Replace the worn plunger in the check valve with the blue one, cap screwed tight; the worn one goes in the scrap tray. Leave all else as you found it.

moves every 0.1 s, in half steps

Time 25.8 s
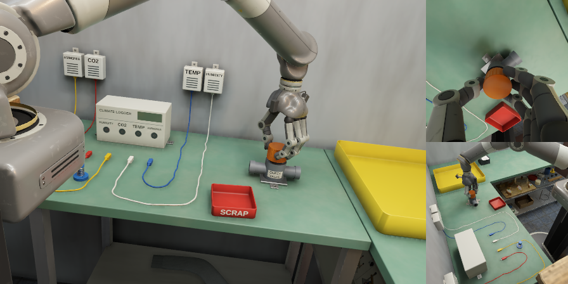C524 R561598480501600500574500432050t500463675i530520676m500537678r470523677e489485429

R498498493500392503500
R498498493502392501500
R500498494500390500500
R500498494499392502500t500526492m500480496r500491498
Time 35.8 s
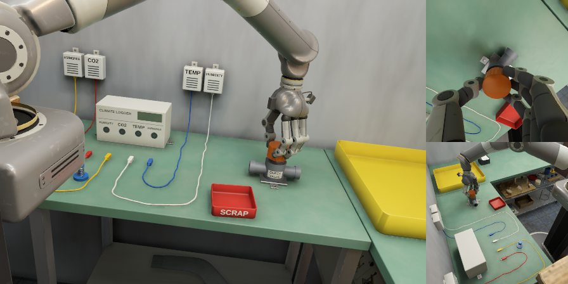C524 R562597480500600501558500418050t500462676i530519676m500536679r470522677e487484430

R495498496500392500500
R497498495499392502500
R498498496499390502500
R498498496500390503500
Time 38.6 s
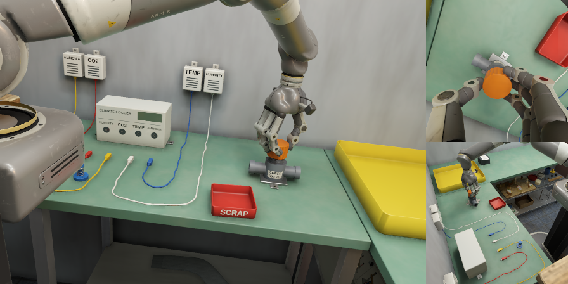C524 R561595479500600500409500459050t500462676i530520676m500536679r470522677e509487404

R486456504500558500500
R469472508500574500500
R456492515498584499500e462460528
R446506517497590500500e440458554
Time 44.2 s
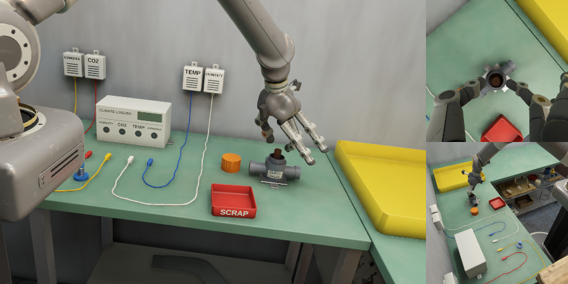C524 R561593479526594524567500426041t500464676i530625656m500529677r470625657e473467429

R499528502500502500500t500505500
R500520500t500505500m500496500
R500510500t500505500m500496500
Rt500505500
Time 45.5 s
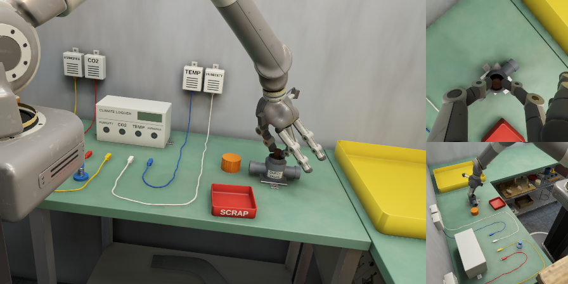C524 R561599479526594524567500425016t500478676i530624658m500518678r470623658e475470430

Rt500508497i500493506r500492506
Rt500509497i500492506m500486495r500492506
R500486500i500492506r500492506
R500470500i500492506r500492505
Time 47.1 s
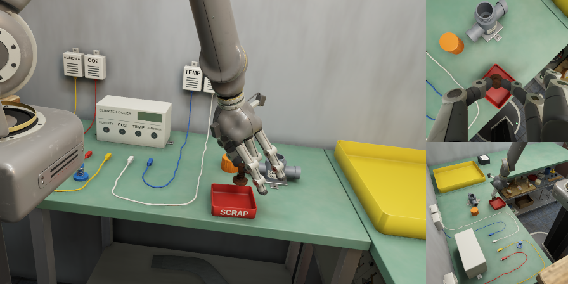C524 R530596442528593522562500422015t500479675i530599675m500517677r470596676e472444402

R477522469
R485520484
R494516492
hold
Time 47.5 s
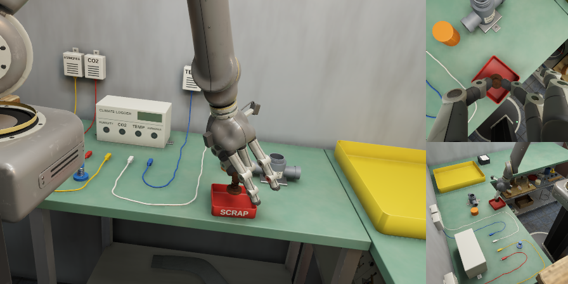C524 R528600438528594521562499421015t500479675i530599675m500517677r470596676e479445395

hold
hold
R499512502
R500526500
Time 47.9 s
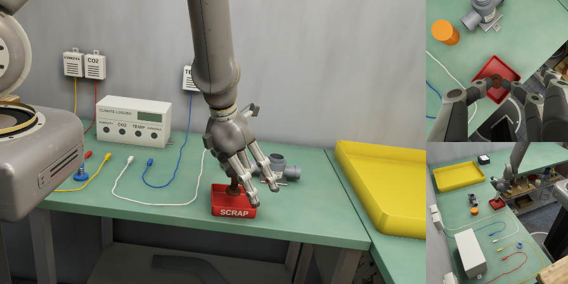C524 R527601439528594521562500422015t500479675i530599675m500517677r470596676e480446395

R503534500
R502534501
R497528500
R498520499
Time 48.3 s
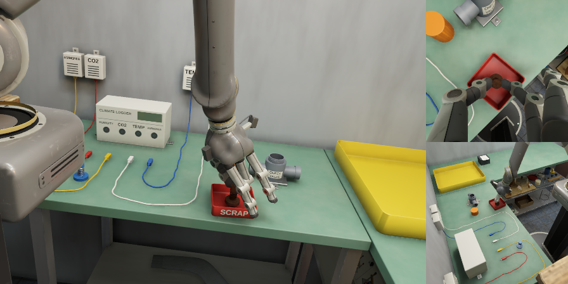C524 R528608439528594521562500422015t500479675i530599675m500517677r470596676e488451393

R500510500
hold
hold
hold
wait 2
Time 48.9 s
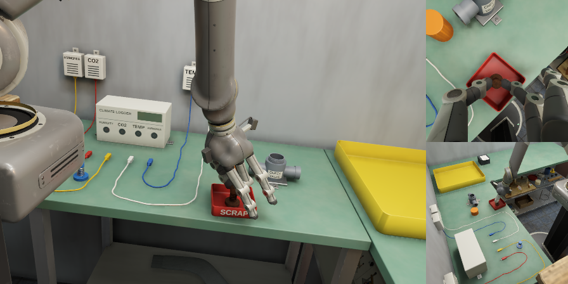C524 R528609439528594522562500422015t500479675i530599675m500517677r470596676e490452392

R500502500
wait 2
Rt500506498i500499500m500489496r500499500
Rt500502500m500496499
Rt500499500i500501500m500501500r500501500
R500498500500498500500t500498500i500501500m500502500r500501500
R497486500t500497500m500503500
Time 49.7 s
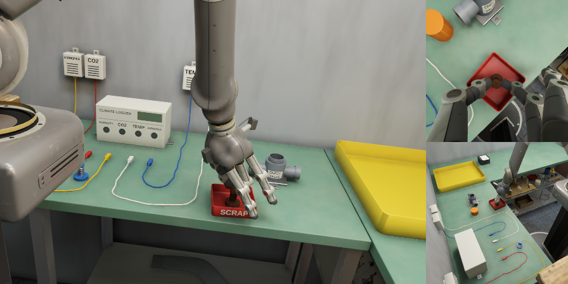C524 R528609439528594522562500422018t500477676i530599675m500519678r470596676e490452392

R490470502500494500500t500496500m500504500
R462460507496482502500t500488500i500512492m500513500r500514492
R434458512490470502500t500488500i500514491m500515500r500518489
R411466518489460504500t500490500i500516490r500519488
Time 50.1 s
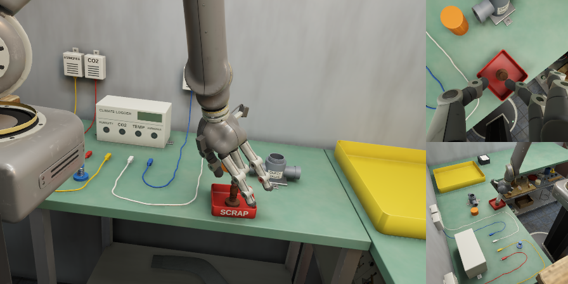C524 R520601440524595522572498431038t500468676i530608670m500530678r470607670e478445396

R395476520489452504500i500515489r500516489
R388486519489446504500i500511491
R387492521490444505500i500505495r500506495
R385496522493446505500i500505496r500503497
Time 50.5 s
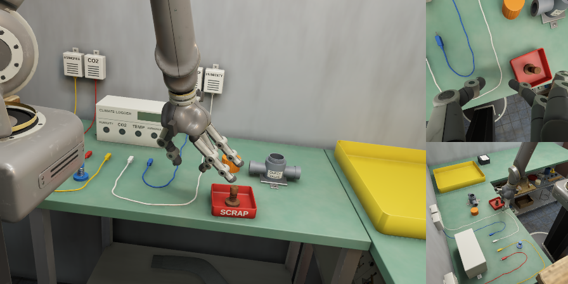C524 R495597445513597522593496465049t500463676i530619662m500535678r470623659e463439400

R387496521495446506500
R387494521498446506500r500504496
R387492521499446504500i500504496
R387494521500446506500
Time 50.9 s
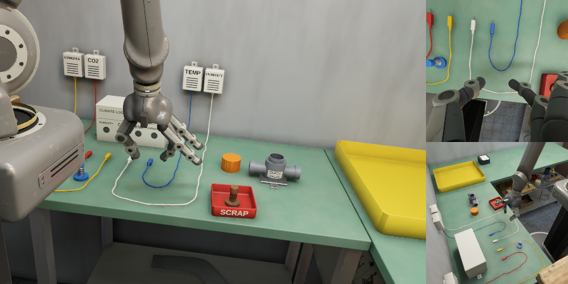C524 R469596449501597522600498506049t500463676i530622659m500536678r470621660e456436401

R388494522502446507500i500503497r500503497
R389496521503446505500i500505496
R391498522505446507500
R401502520506452505500i500503497
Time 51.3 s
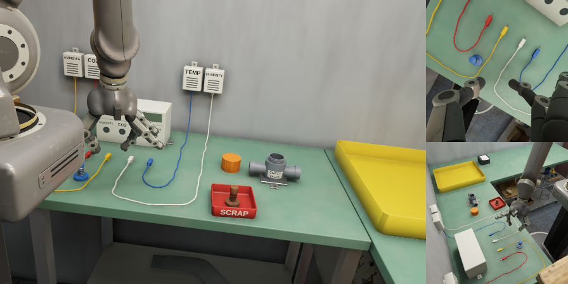C524 R444595454488597522588500547049t500463676i530624657m500536678r470621661e453436402

R416506517506460505500r500503497
R433514513506470505500
R450520512505478504500
R472522508503486503500r500503497
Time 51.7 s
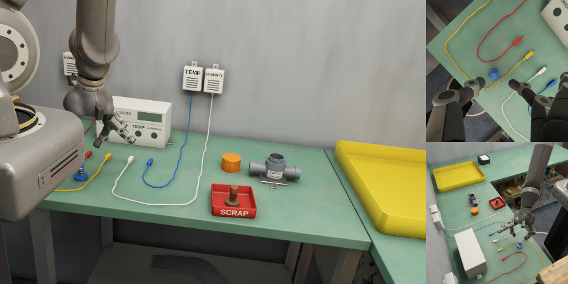C524 R429597457481596522575500566049t500463676i530625657m500536678r470619662e455440408

R489518504
R500510500r500503497
R500504500502500501500r500503497
Rr500503497
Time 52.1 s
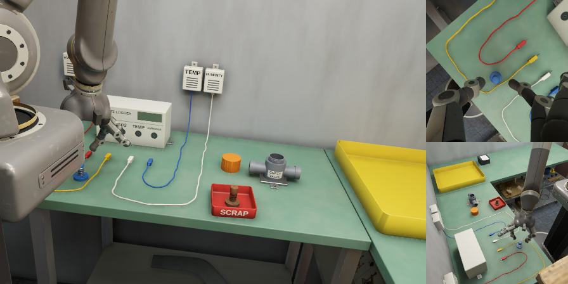C524 R426601457479595522572500569049t500463676i530625656m500536678r470617664e458443411

hold
Rr500505496
hold
Rt500503500m500497500r500509492
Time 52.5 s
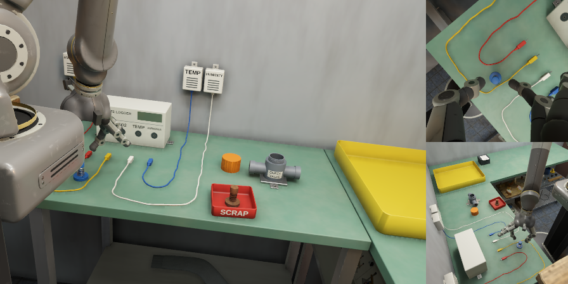C524 R427601457479595522572500569049t500463676i530625656m500536678r470619662e459443411

R501510498t500505500m500496500
R500524497m500496500r500504496
R500532497t500505500m500496500
R500534500t500505500m500496500
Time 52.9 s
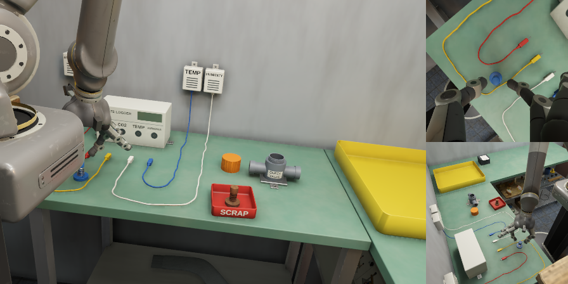C524 R427605457479595522572500569040t500467676i530625656m500531678r470621661e463447414

R500528500t500505500m500496500
R500520500t500505500m500496500
R498510499t500505500m500496500
Rt500505500m500496500
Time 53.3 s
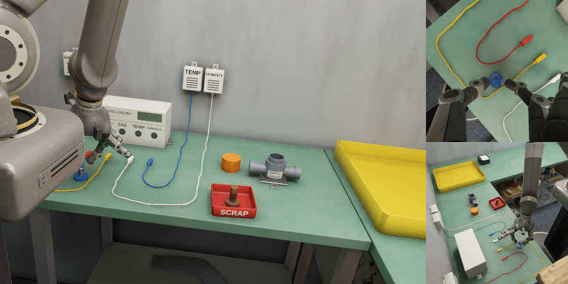C524 R427610457479595522572500569031t500472676i530625656m500527678r470620661e466451418

Rt500505500m500496500
Rt500504500m500496500
Rt500504500m500496500
Rt500504500m500496500
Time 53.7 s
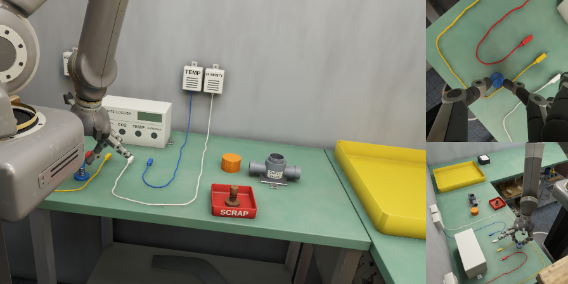C524 R426610457479595522572500569020t500478676i530625656m500522678r470620661e466451418

Rt500504500m500496500
Rt500501500m500499500
Rt500504499i500497503m500494498r500503497
Rt500507497i500493506m500488495r500499501
Rt500509496i500493506m500486494r500495504
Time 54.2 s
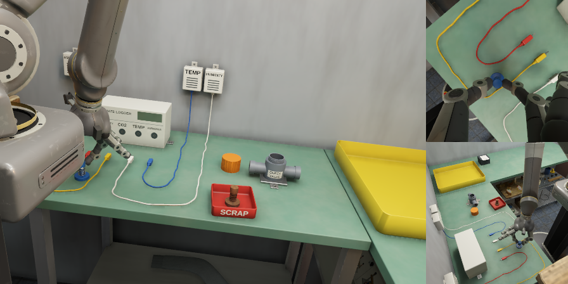C524 R426610457479595522572500569016t500480676i530621660m500519677r470618663e466451418

Ri500492506m500487495r500493505
R500498500t500509497i500492506m500486496r500493505
R506484500500502500500i500492506r500492505
R514468502498506499500i500492505m500486495r500492505
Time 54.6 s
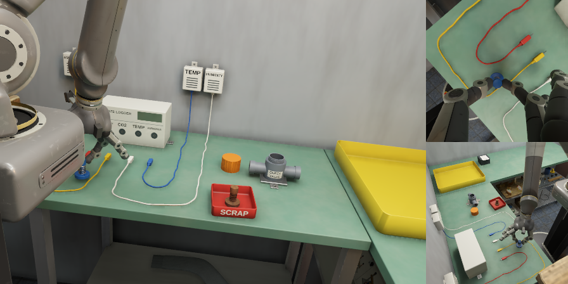C524 R427608457480595522573500568015t500481675i530612667m500519678r470609669e465450417

R546458508496516499500i500492505r500492505
R580456514494526500500i500492505r500492504
R606464518493534499500i500492505r500494503
R621472520493540496500i500493504r500495502
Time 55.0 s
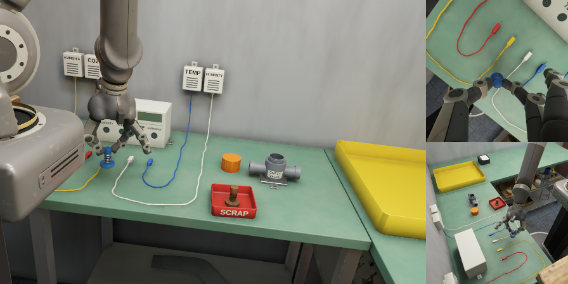C524 R447599460485596522586502551015t500481675i530602673m500519678r470600674e459441408

R621478523494542498500r500495502
R624482522494544498500
R628484521495544496500
R626482522495544496500i500498501r500498501
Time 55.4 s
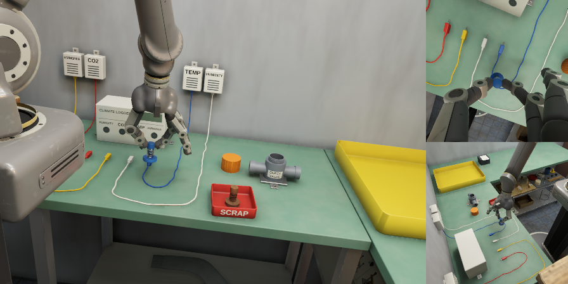C524 R475595465493597522598502519015t500481675i530599675m500519678r470596676e457440408

R625482521497544495500
R625484521498542496500
R625484521501542496500
R625484521501544496500
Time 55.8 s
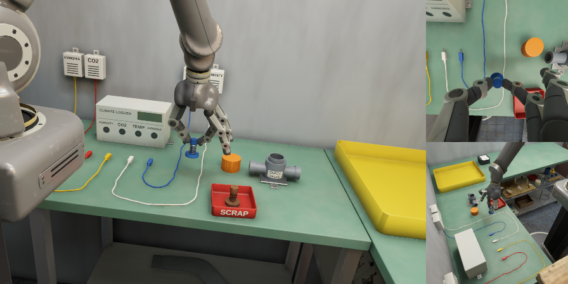C524 R503591469503598521599501486015t500481675i530597676m500519678r470595676e458444412

R622482521501544496500
R624484522502542494500
R625484521504542495500
R623484519504544495500
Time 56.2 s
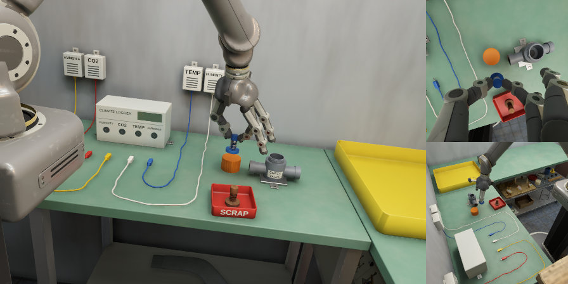C524 R531587474511597520589499454015t500481675i530597676m500519678r470595676e462451419

R619486518505542494500
R611490519507538495500
R592496516505530497500
R572502512505524497500
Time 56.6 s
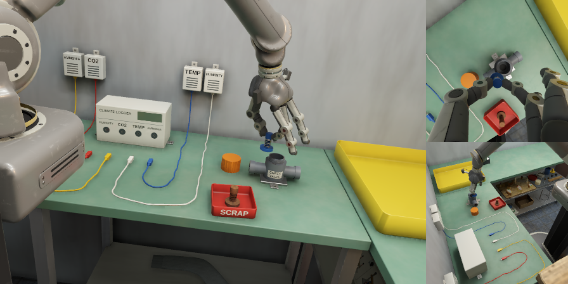C524 R554586478519596520573500432015t500481675i530597676m500519678r470595676e469461426

R553508509505518497500
R540514506504514495500
R523518504503508497500
R509516502501504498500
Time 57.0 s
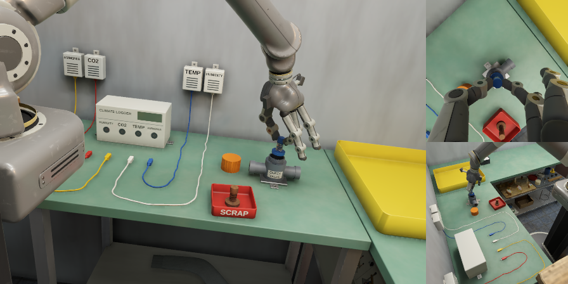C524 R561589479522596520567500425015t500481675i530597676m500519678r470595676e473467429

R502508501
hold
hold
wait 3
R499498502
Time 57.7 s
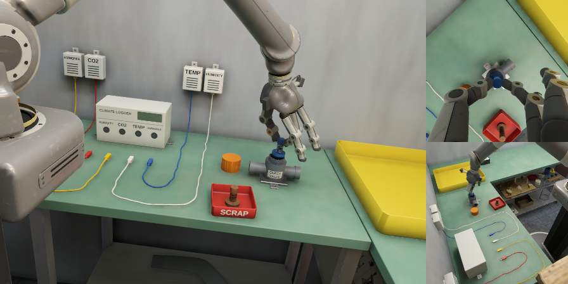C524 R561590479522595520566500425015t500481675i530597676m500519678r470595676e473467430

hold
hold
hold
R498500499
R497502497
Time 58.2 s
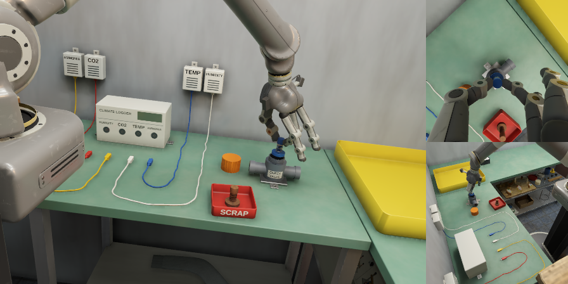C524 R561590479522595520566500425015t500481675i530597676m500519678r470595676e473467430

R497504500
R497508500
R500510500
R500510500
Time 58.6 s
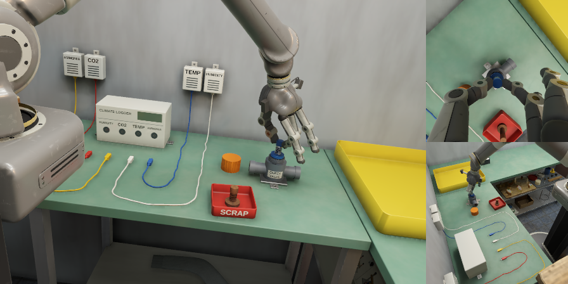C524 R561591479522595520566500425015t500481675i530597676m500519678r470595676e473468430

R500510500
R500510500
R500510500
R500510500
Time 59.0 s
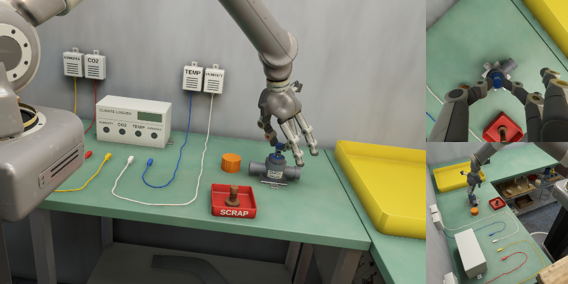C524 R561594479522595520566500425015t500481675i530597676m500519678r470595676e474469430

R501510498
R500510500
R498512499
R498512499
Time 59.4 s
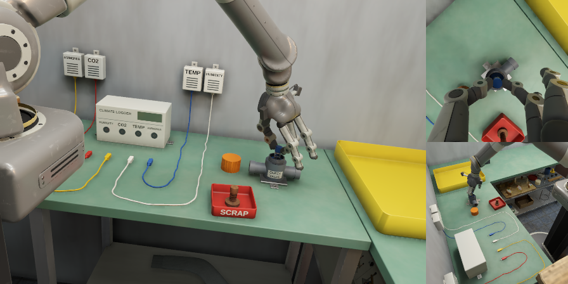C524 R561596479522595520566500425015t500481675i530597676m500519678r470595676e474470431

R500510500
R500510500
R500510500
hold
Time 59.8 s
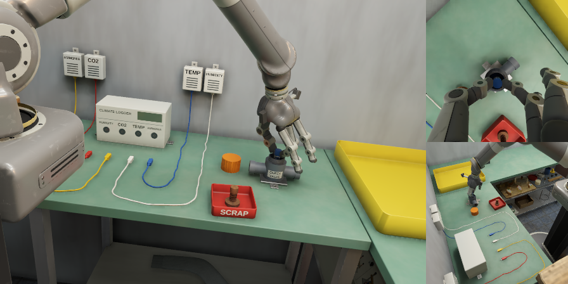C524 R561599479522595520566500425015t500480676i530597676m500519678r470595676e475472431

hold
hold
Rt500508497i500499500m500489496
R500500500t500495503i500498500m500500501r500499500
Rt500468509i500497501m500519506r500498501
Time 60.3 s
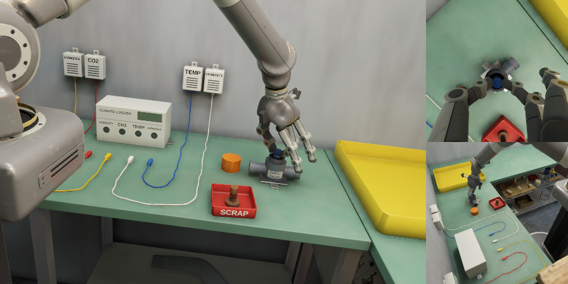C524 R561599479522595520566500425019t500478677i530595676m500520678r470594676e475472431

Rt500449507i500496501m500552505r500497501
Rt500440499i500496502m500556502r500497502
Rt500456494m500541497
Rt500471492i500498501m500524494
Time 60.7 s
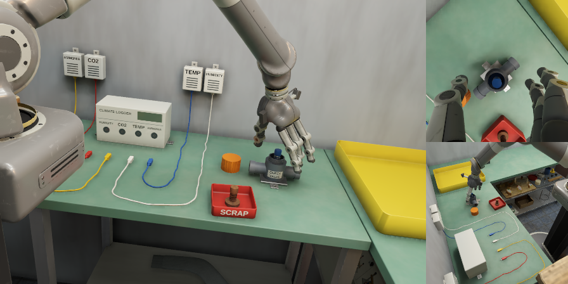C524 R561599479522595520566500425135t500419680i530592678m500577682r470591678e475472431

Rt500488495m500516495r500499500
Rt500492497
R500496500500496500500t500500498i500495500m500498499r500495500
R497486500497482497500t500509499i500488500m500489500r500488500
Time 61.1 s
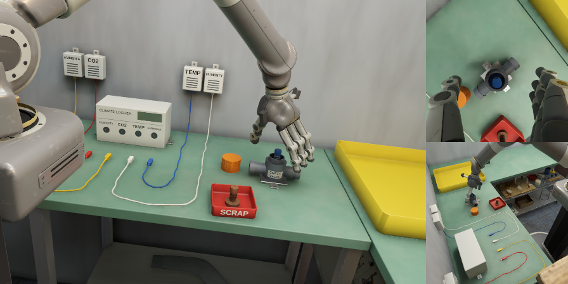C524 R561598479522595520569500427150t500412677i530587678m500585679r470587678e475472431

R492476501491466495500i500488500m500489500r500488500
R478474507482444493500t500509499i500489499m500490499r500490499
R464478514477424493500t500507499i500489499m500490499r500490499
R455484519476416495500t500507500i500489500m500489500r500489500
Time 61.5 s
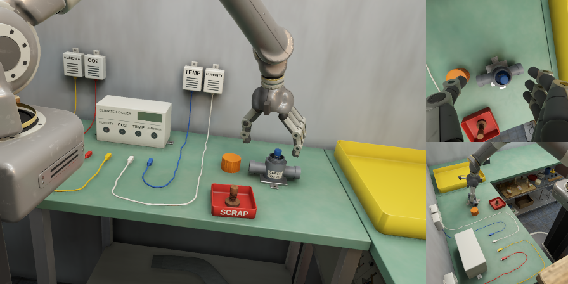C524 R555593481518597517594488468123t500423676i530571678m500570678r470571678e474467429

R450494518476416497500t500506500i500488500m500488500r500488500
R447500518476416500500t500507499i500487500m500488500r500487500
R446504519477416502500t500508499i500488500m500489500r500488500
R446506519480416504500t500509499i500489500m500489500r500488500
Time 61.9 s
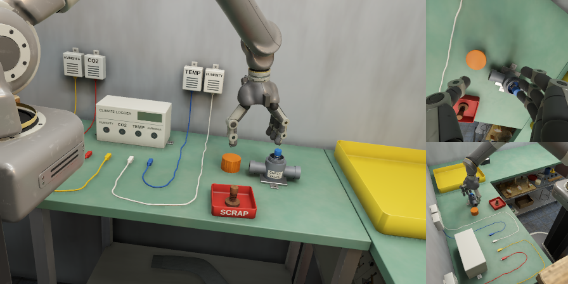C524 R543593485510599509593487535101t500432676i530556678m500556678r470557678e474466428

R447510518483416507500t500509500i500494500m500495500r500495500
R450518518485416508500t500510500i500495500m500495500r500495500
R456526517486418507500t500511500
R464538511490426505500t500501500i500499500m500499500r500499500
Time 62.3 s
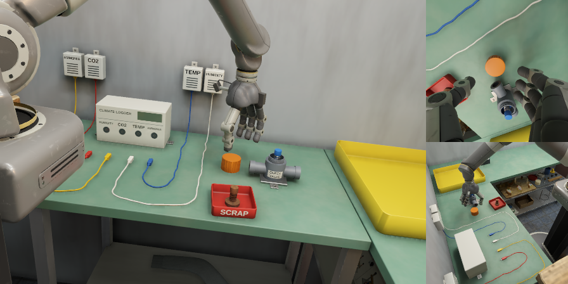C524 R532598489502600501553498585085t500442676i530550678m500551678r470551678e477470429

R475540507495440506500t500506500i500495500m500495500r500495500
R488532505497462503500t500503500i500499500m500499500r500499500
R496520502500482500500t500505500
R499508502t500504500i500499500m500499500r500499500
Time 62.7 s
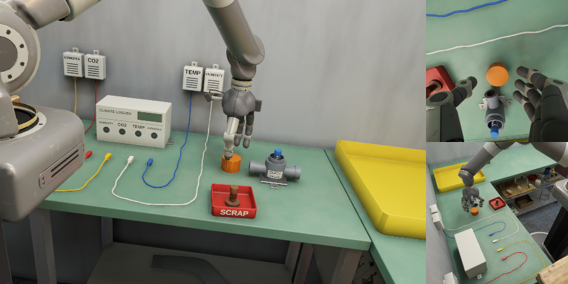C524 R529604490501600500530500595080t500446676i530549678m500549678r470549678e480474430

R501502498i500502500m500501500r500501500
hold
hold
hold
R500508500500498500500t500505500i500495500m500495500r500495500
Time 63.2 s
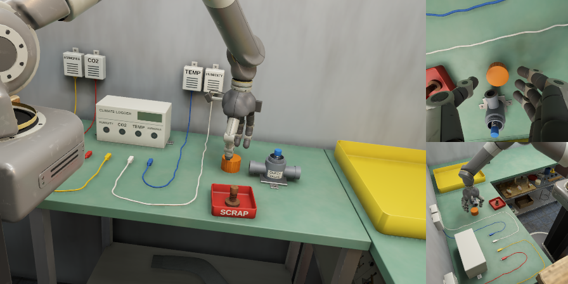C524 R529604490500600500530500595078t500448676i530550678m500549678r470550678e480474430

R500520500500494500500
R499530502500492500500t500505500i500495500m500495500r500495500
R499532502500490500500t500505500i500495500m500495500r500495500
R500532500500490500500t500505500i500495500m500495500r500495500
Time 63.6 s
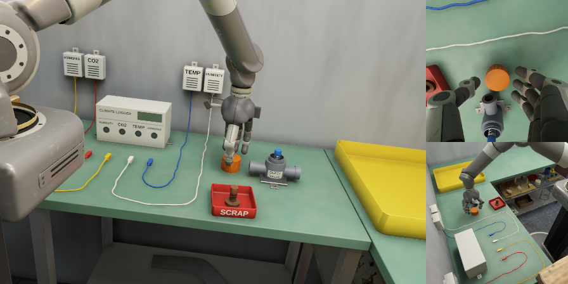C524 R529610490500600500524500597068t500453676i530545678m500544678r470544678e481478431

R500528500500492500500t500505500i500495500m500495500r500495500
R500520500t500505500i500495500m500495500r500495500
R500512500500498500500t500505500i500495500m500495500r500495500
Rt500505500i500495500m500495500r500495500
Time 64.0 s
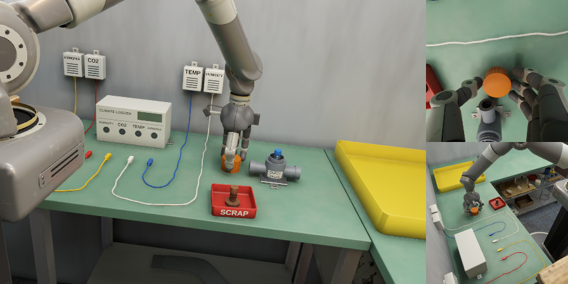C524 R529615490500600499521501598057t500458676i530539678m500538678r470538678e483481432

Rt500505500i500495500m500495500r500495500
R500500500t500500499i500495500m500499500r500495500
Rt500499500i500495500r500495500
Ri500495500r500495500
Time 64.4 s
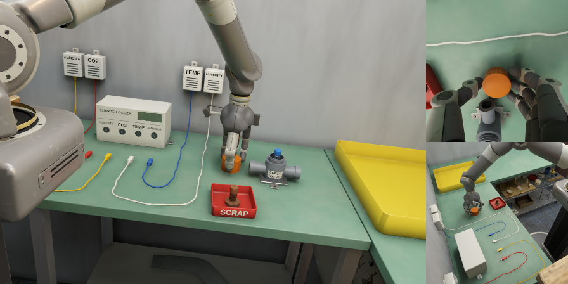C524 R529615490500600499520501598055t500459676i530533678m500537679r470532678e483481432

Ri500495500m500500499r500495500
Ri500495500r500495500
Ri500495500r500495500
Ri500495500r500495500
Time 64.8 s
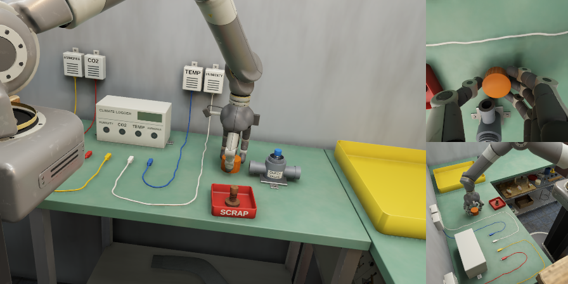C524 R529615490500600499520501598056t500458676i530527678m500538678r470526678e483481432

Ri500495500r500495500
Ri500495500r500495500
Ri500495500r500495500
Ri500495500r500499500
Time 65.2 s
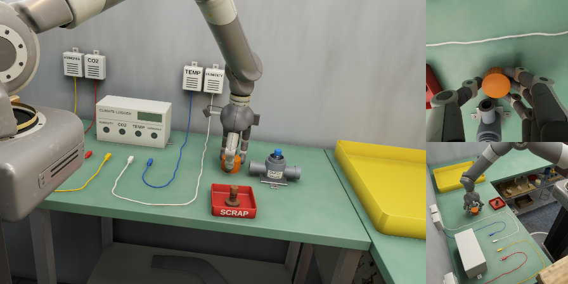C524 R529615490500600499520501598056t500458676i530522678m500538678r470521678e483481432

Rt500506499i500498499m500498500r500498499
Rt500516496i500495497m500493499r500493497
Rt500526493i500490496m500488498r500488496
Rt500526492i500488495m500487497r500487495
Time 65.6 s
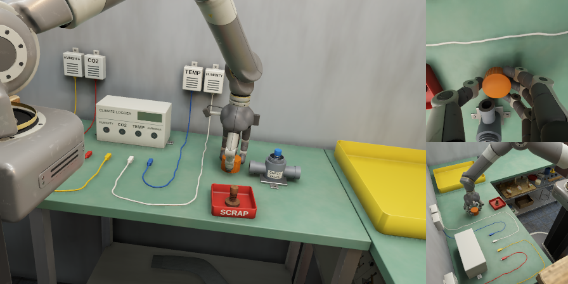C524 R529615490500600499520501598051t500461675i530520677m500536678r470521678e483481432

Rt500526493i500487496m500486497r500485495
R500496500500496500500m500485497
R500480500500486500500
R504462498500470500500
